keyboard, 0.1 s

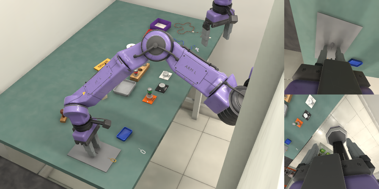R 289 664 1035, 0 100 0, 89 0 46, 94. L -175 923 695, 19 98 -7, 36 0 93, 30. Camera 1747, 0 68 73, 100 0 0

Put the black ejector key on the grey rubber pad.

L> r17 z10
